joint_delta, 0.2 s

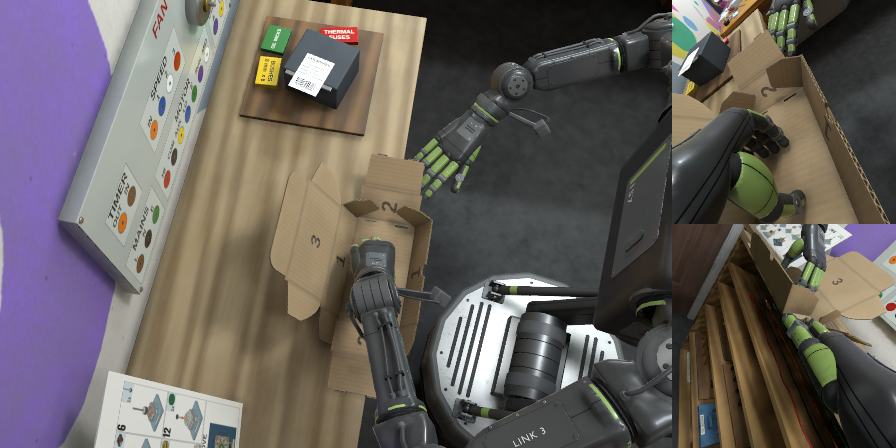R joints -7 50 -22 112 85 -40 -55, 350 -175 777, 15 28 -95, 43 84 32, 29, tips 56 104 74, 27 143 97, 4 152 104, -18 145 98, -39 120 89. L joints 73 45 -102 104 84 -34 -20, 418 84 817, 0 -1 -100, -26 97 -1, 53, tips 14 -13 123, 20 -81 125, 4 -81 125, -12 -82 122, -27 -84 109. Torso joints 432. Base. Camera 378 484 1973, 12 -38 -92, -95 -31 1

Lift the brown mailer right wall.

R613506473477558376473501t497501500i500500500m500502497r500500500l499502497 L489499495493501507490501t501501500i501501500m500500500r500500500l500500500 B500500500
